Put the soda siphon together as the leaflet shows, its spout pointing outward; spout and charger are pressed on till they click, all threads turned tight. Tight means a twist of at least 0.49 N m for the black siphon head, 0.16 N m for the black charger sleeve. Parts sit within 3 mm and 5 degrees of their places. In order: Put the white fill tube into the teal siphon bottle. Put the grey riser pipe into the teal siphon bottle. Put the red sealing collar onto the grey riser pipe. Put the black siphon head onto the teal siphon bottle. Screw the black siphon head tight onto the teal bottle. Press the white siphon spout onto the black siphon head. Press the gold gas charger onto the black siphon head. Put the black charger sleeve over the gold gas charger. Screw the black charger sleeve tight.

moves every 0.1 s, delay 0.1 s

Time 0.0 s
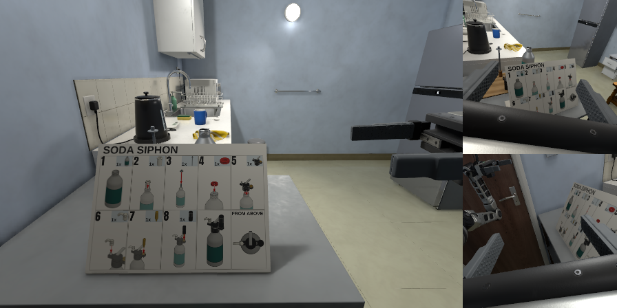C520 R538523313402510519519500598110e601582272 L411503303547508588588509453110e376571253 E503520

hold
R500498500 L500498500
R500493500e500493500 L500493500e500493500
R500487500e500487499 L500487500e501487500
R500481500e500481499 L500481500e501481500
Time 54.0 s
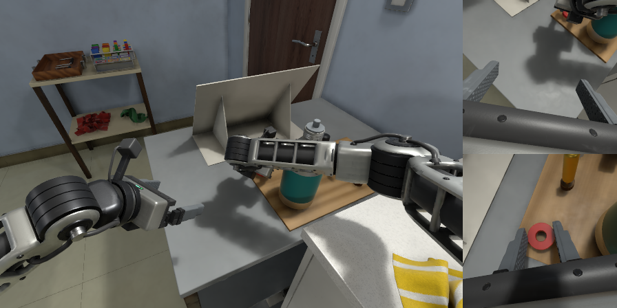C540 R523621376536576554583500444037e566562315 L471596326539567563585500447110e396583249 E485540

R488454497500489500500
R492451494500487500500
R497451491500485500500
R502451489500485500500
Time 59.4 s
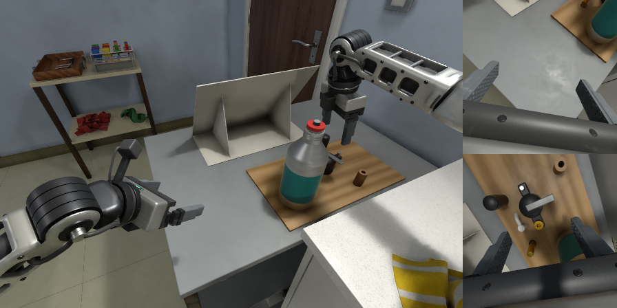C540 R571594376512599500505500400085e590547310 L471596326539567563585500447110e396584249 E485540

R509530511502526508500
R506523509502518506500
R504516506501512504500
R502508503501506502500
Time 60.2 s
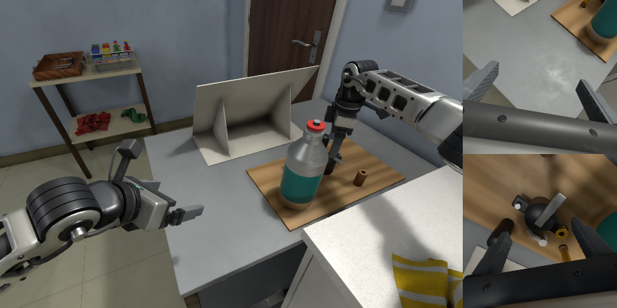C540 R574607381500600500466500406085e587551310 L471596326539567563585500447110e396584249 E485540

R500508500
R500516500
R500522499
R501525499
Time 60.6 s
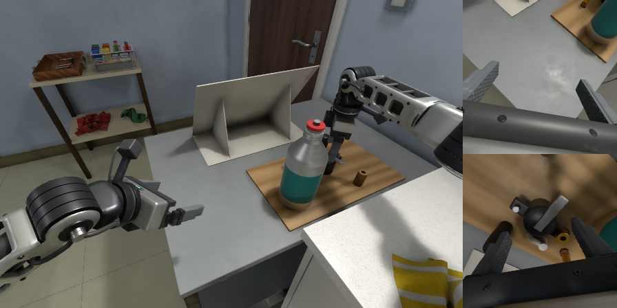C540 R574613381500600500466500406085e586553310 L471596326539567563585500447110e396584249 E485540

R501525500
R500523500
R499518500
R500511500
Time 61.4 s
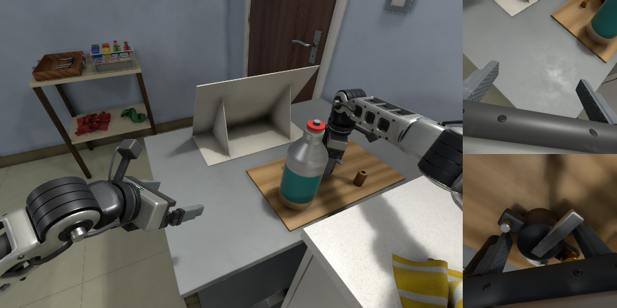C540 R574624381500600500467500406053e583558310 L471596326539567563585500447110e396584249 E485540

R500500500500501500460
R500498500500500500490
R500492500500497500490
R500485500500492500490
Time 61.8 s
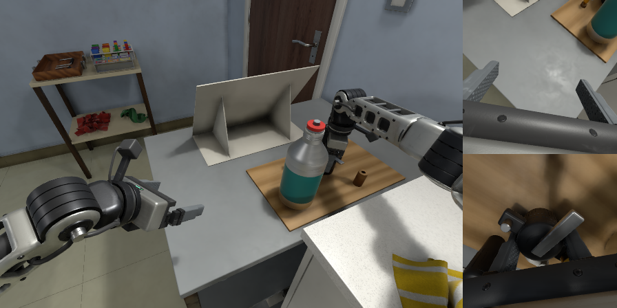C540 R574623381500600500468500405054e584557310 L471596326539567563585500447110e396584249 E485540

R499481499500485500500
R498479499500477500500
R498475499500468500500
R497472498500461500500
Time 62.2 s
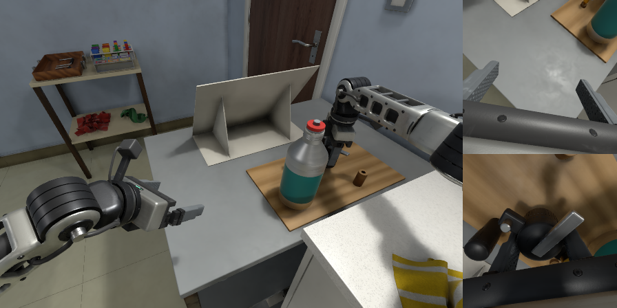C540 R574614380500600500501500400054e587553310 L471596326539567563585500447110e396584249 E485540

R497471497500455500500
R496472496500452500500 L501499500501500500500
R496472497500451500500 L508495502
R495473497500450500500 L518492505502502499500
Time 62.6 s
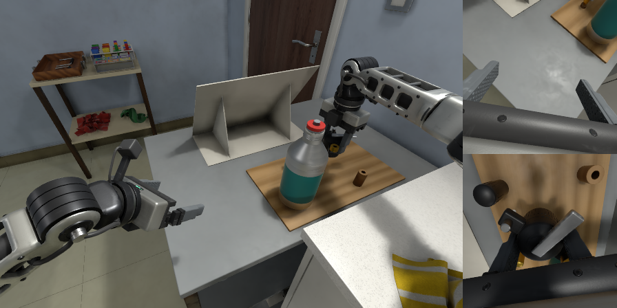C540 R572602379500600500565500424054e590548309 L472595326540567563585500447110e397584250 E485540

R495475496500450500500 L530493509504503498500
R495476496500450500500 L541497511505504496500
R495476496500450500500 L548502511506506495500
R494477495499450500500 L550507512508507495500
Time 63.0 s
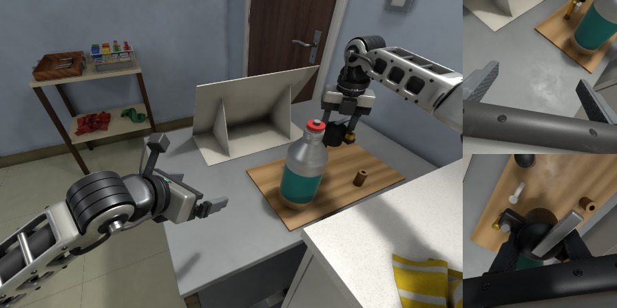C540 R570591377500600500599500489054e591544309 L489594330547560565581500441110e407588257 E485540

R493477495499450500500 L550510513508507494500
R493477495500450500500 L550512513508507494500
R493478494500450500500 L549513513508507493500
R492478494500450500500 L548514513507507493500
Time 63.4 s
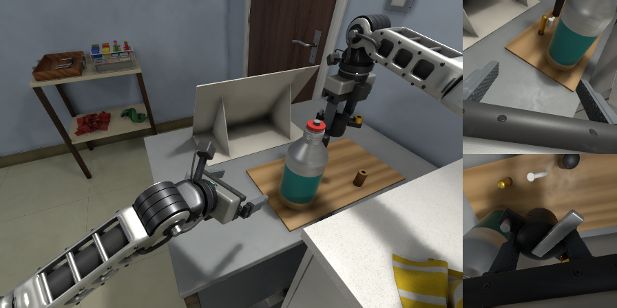C540 R567581375500600500580500560054e592540309 L510599336559548565574500433110e422593260 E485540

R491479493500450500500 L547516513507506493500
R491479492500450500500 L546515515507506494500e532502510
R490479492500451500500 L542514514505505495500e530497512
R489480492499451500500 L536511515503504496500e529495512
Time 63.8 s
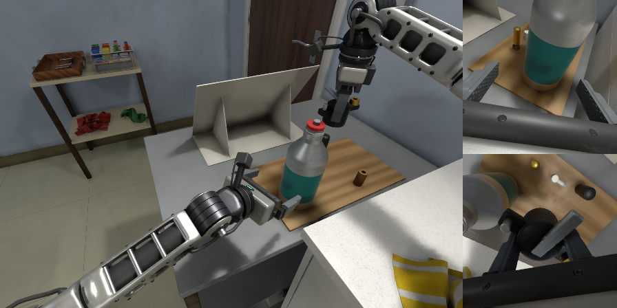C540 R563572372500600500519500598054e592536309 L530605342568537564568500427110e436594264 E485540

R487480490499450500500 L529508517502502498500e527492512
R486480489500450500500e500486500 L523505518
R485480488500450500500e502483497 L520502519
R484481487500451500500e500481499 L518502518
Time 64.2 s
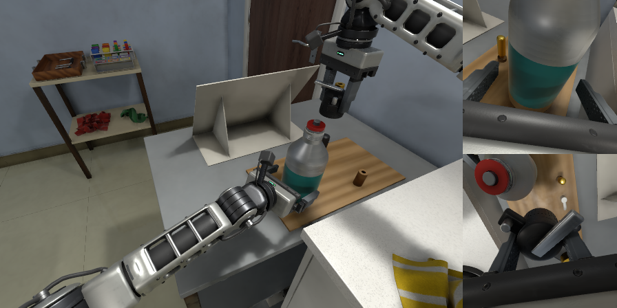C540 R557564367500600500447500585054e592531309 L542607350570534563567500426110e447589270 E485540

R482483486499455500500e500483497 L516502516
R482486486500460500500e500485498 L513501513
R483491487500466500500e499491499 L507501507
R485494488499473501500e499495500 L502499502500500500460
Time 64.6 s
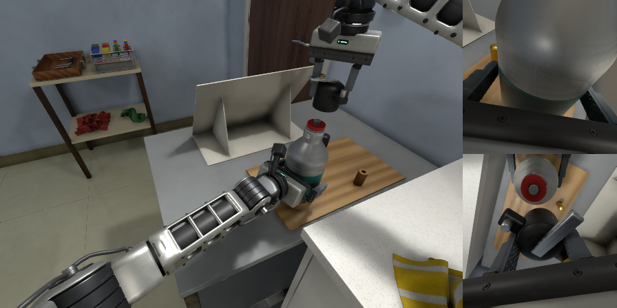C540 R549557361500600500406500534054e592525308 L547608355570534563567500426109e454584274 E485540

R488497491499482500500e498495500 L499501500500500500460
R492499494500489500500 L499500500500500500460
R496501497500494500500 L499500500500500500490
L499500500500500500490
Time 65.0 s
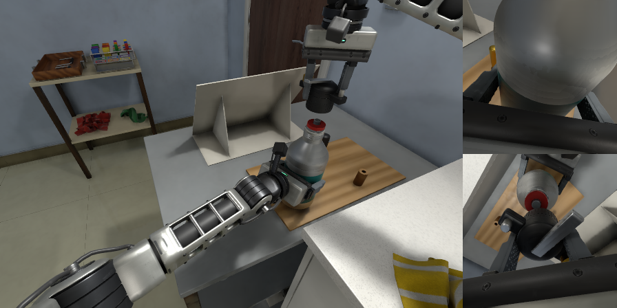C540 R546557359500600500402500520054e592523308 L547607355570534563567500426094e454584274 E485540

R500500500 L499500500500500500490
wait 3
R499502493
R497505486
R497509484
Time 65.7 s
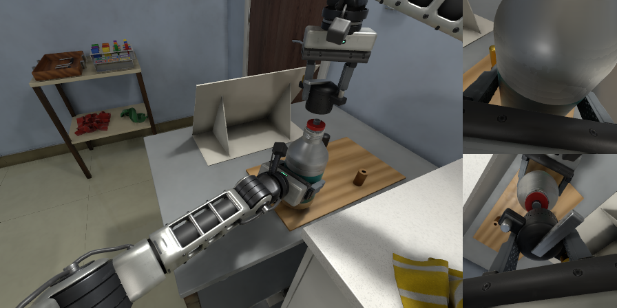C540 R545558357500600500402500520054e594524307 L547607355570534563567500425094e454584274 E485540

R497512487500500501500
R499513493
R500513498500500500500
R500510500
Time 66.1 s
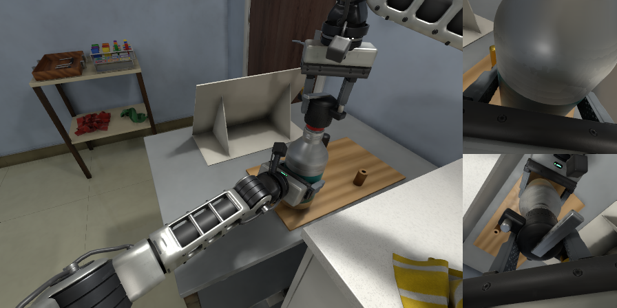C540 R545563352500600500402500520054e596527305 L547607355570534563567500425094e454584274 E485540

R500506500
R500504500
R499504500
R499504500
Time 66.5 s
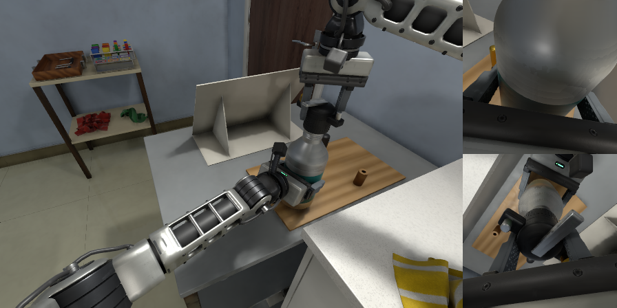C540 R545566352500600500402500520054e597527305 L547607355570534563567500426094e454584274 E485540

R500507500
R500510500
R500512500
R500513500
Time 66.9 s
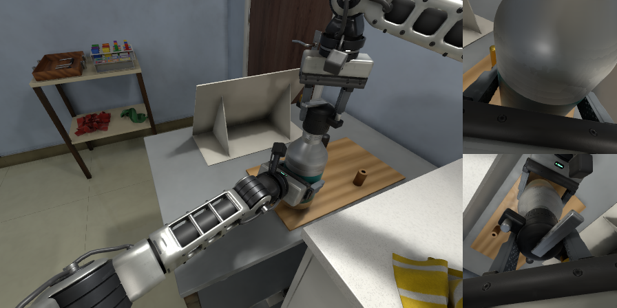C540 R544566353498600501402498520054e597528305 L547607355570534563567500426094e454584274 E485540

hold
hold
R500507500499500498500
R499502500
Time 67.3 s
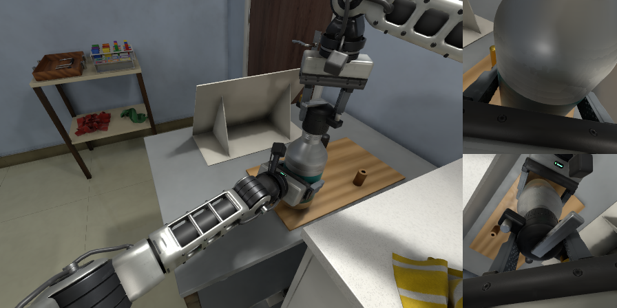C540 R544566352498600501402498520054e597528305 L547607355570534563567500425094e454584274 E485540

R498500500
R498499500
hold
R500500500
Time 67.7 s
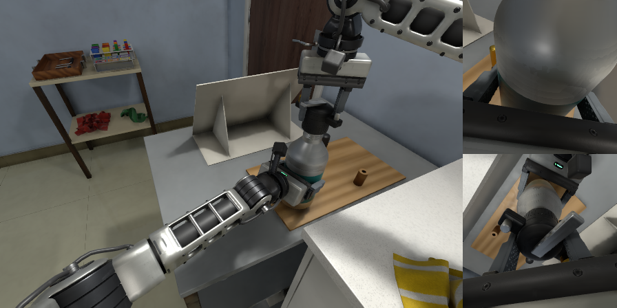C540 R544566352500600500402500520054e596528305 L547607355570534563567500426094e454584274 E485540

R500504500
R500506500
R500507500
R500510500
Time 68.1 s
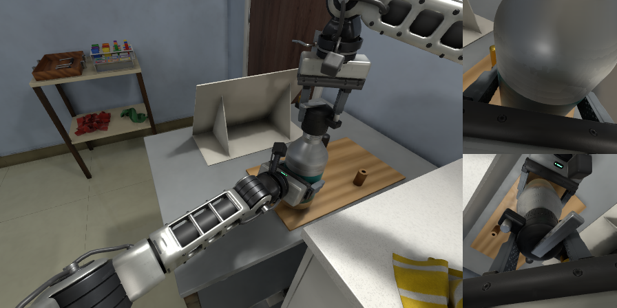C540 R544567352500600501402500520054e597528305 L547607355570534563567500426094e454584274 E485540

hold
hold
R500503500
R500496500
R500488500
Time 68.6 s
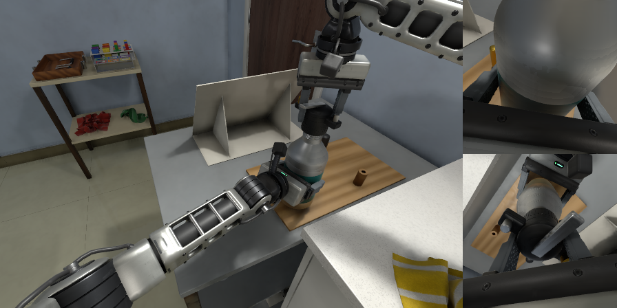C540 R544566352500600501402500520054e596528305 L547607355570534563567500426094e454584274 E485540

R500480501
R502481506
R503485513
R503489514
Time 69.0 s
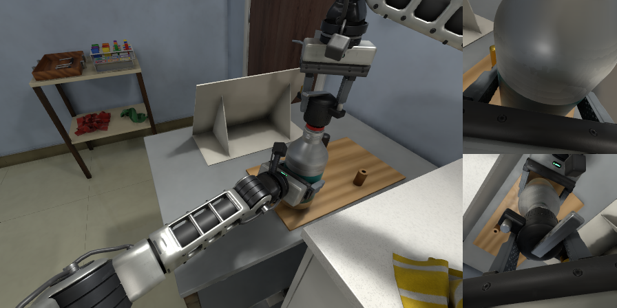C540 R545560354500600500402500520054e594525307 L547607355570534563567500426094e454584274 E485540

R502493512
R501497507
hold
hold
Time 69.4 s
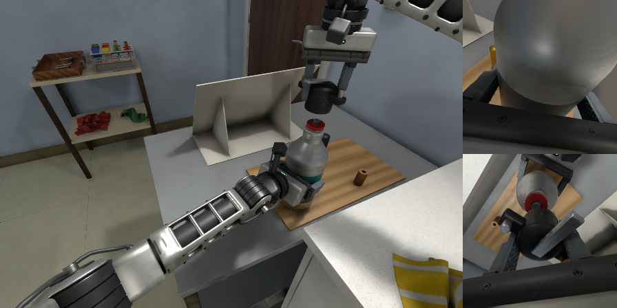C540 R545557358500600500402500520054e592524308 L547607355570534563567500426094e454584274 E485540

hold
R499503493
R498506487
R498510485501500500500
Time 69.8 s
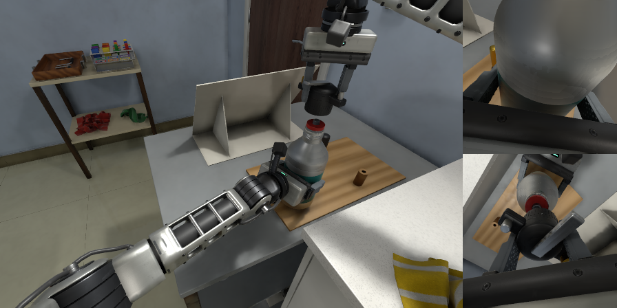C540 R545558355500600501402500520054e594525307 L547607355570534563567500426094e454584274 E485540

R498513488
R499514493
R500512498
R500509500
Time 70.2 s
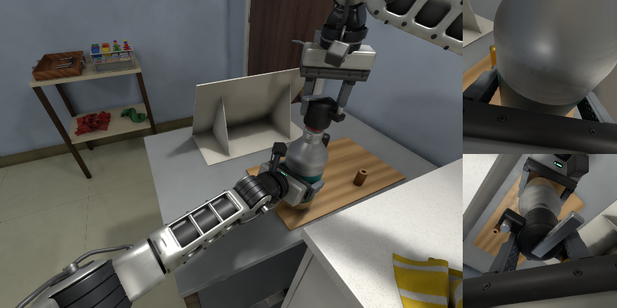C540 R544564352500600501402500520054e597528305 L547607355570534563567500426094e454584274 E485540

R500506500
R500504500
R500504500
R499504500
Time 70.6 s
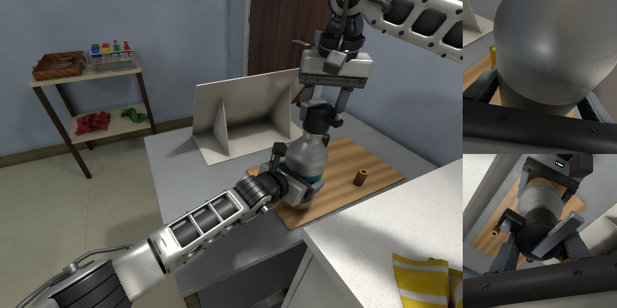C540 R545566352500600501402500520054e597528305 L547607355570534563567500426094e454584274 E485540

R500505500
R500506500
R500506500
R500504500
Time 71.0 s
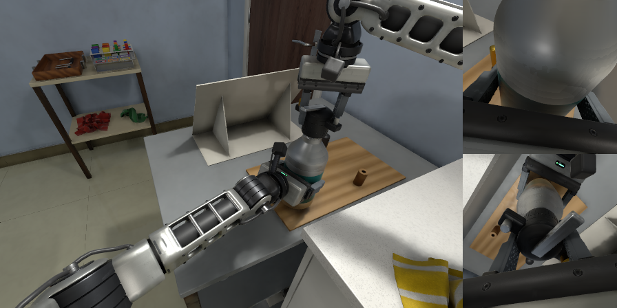C540 R544569352500600502402500520054e597529305 L547607355570534563567500425094e454584274 E485540

hold
hold
hold
R500500500499524501500e500497500
R500501500499548501500
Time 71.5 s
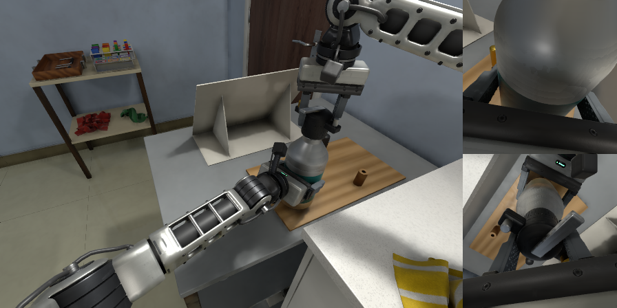C540 R544569352500600501403500523054e597529305 L547607355570534563567500425094e454584274 E485540

R500501500499557501500
R500501500499557501500
R500501500499558501500e500496499
R500501499500558501500
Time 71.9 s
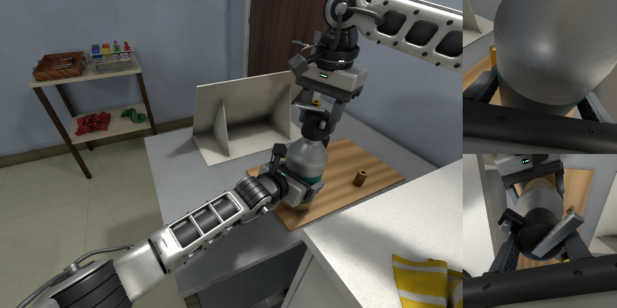C540 R544570352501600500452500588054e597529305 L547608355570534563567500425094e454584274 E485540

R500501499500557501500
R500501500500557501500
R500501500500558501500
R500501500501558501500
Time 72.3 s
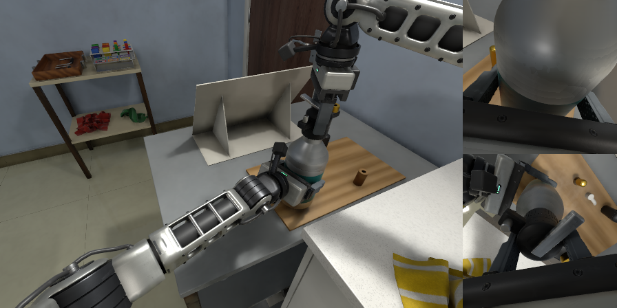C540 R544569352501600500535500594054e597528305 L547607355570534563567501425094e454584274 E485540

R500501500501558501500
R500501500501558500500e501497499
R500501500500558500500
R500501500501557500500
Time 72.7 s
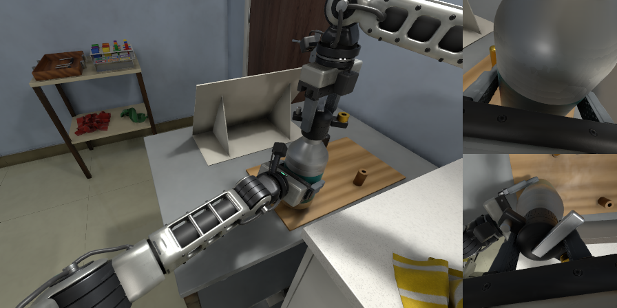C540 R544570352500600500594500534054e597527305 L547608355570534563567501425094e454584274 E485540

R500501500501557500500
R500501500500558500500
R500501500500558500500e500495499
R500501500500558500500
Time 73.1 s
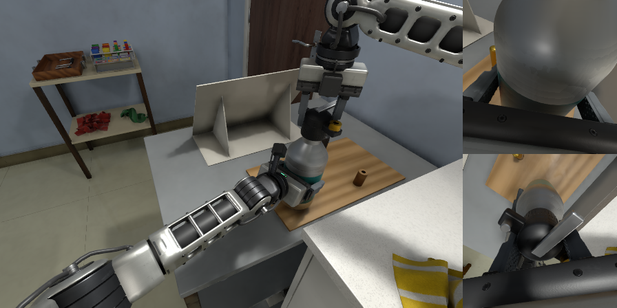C540 R544570352499600500588500452054e597527305 L547608355570534563567500425094e454584274 E485540

R500501499500558499500
R500501499500557499500
R500501499500557500500
R501501500500556500500
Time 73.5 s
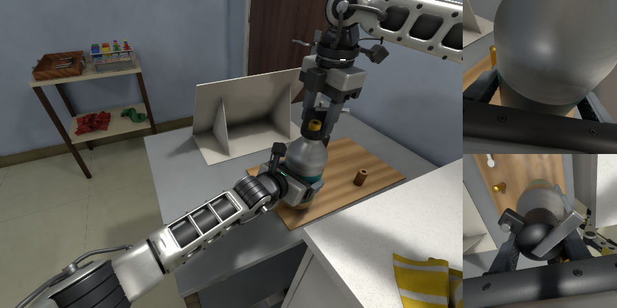C540 R544570352500600500521500402054e597526304 L547607355570534563567500425094e453584274 E485540

R500501500499546500500
R500501500499533500500
R500500499500518499500
R500501499500506499531
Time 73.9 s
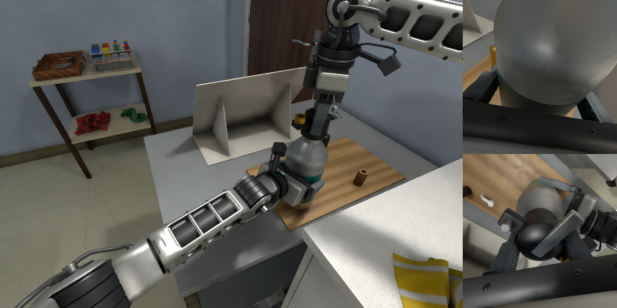C540 R544570352499600500462500407054e597526304 L547607355570534563567500425094e453584274 E485540

hold
hold
hold
hold
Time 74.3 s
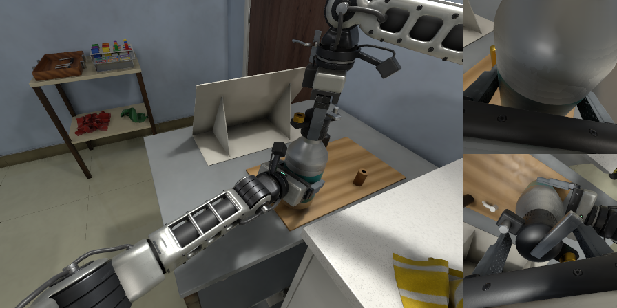C540 R544570352500600500460500408085e597526304 L547607355570534563567500426094e454584274 E485540

hold
R500485501
R500470500500499500500
R500465500500495500500e496485500
R500469500500488500500e495484500
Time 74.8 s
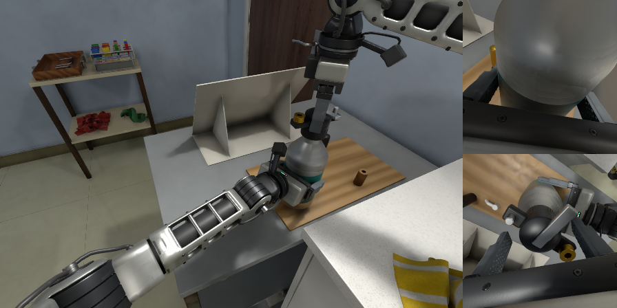C540 R544562352500600500462500408085e596522305 L547607355570534563567500426094e454584274 E485540

R500480500500470500500e496492501
R500491500500453500500e498499501
R500498500500445500500
R500499500500443500500
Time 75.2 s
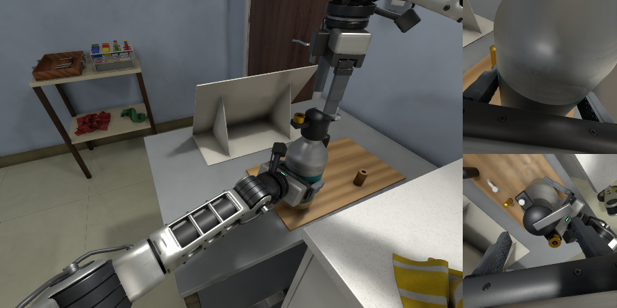C540 R544554352500600500512500401085e595520305 L547607355570534563567500426094e454584274 E485540

R500500500500443500500
R500500500500443499500
R500500500500443499500
R500500500500443500500
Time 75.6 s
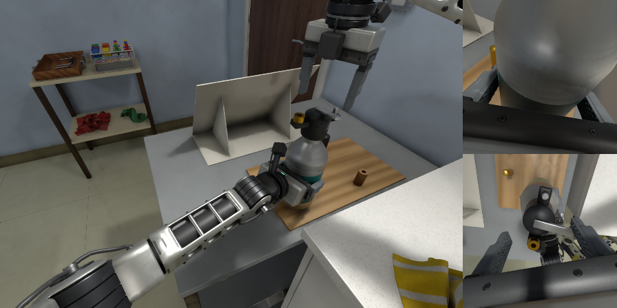C540 R544554352500600500583500444085e594522306 L547607355570534563567500426094e454584274 E485540

R500501500500444500500e500499500
R500501500500444500500
R500500500500443500500
R500500500500443500500e501498499
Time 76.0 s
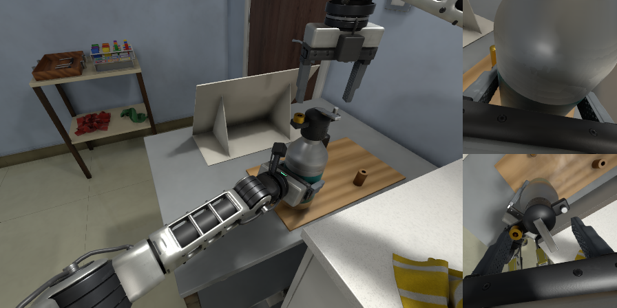C540 R544555352500600500597500524085e594522306 L547608355570534563567500426094e454584274 E485540

R500501500500443500500
R500505500500446500500e502499498
R500519500500462500500
R500530500500480500500
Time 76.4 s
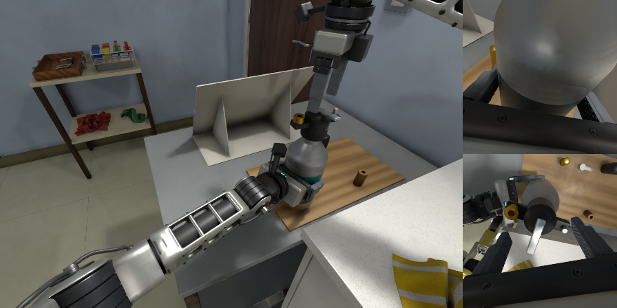C540 R544557352500600500550500587085e595523305 L547608355570534563567500426094e454584274 E485540

R501534500500492500500
R500530500
R500517500
R500505500500500500460
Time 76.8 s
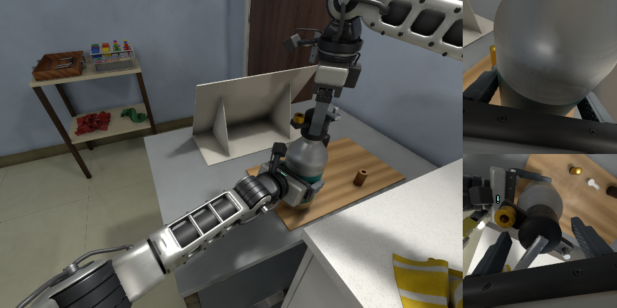C540 R544570352500600500540500592085e597527305 L547608355570534563567500426094e454584274 E485540

R500500500500500500460
R500500500500500500460
R499500500500500500490
R499500500500504500490
